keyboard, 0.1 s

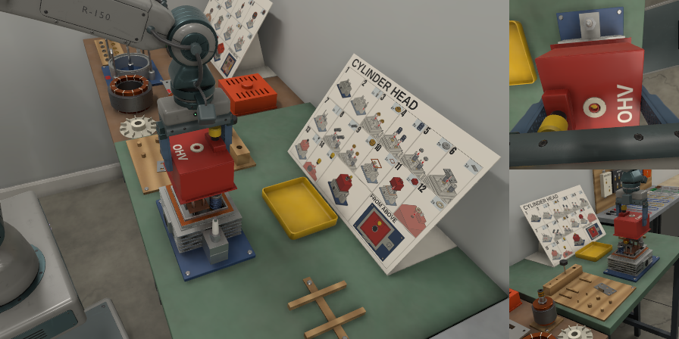R -81 451 546, 1 100 0, -91 1 -42, 97. Base. Camera 1454, 3 66 75, 100 -5 0

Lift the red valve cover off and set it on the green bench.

> d9 f1 s21 x14
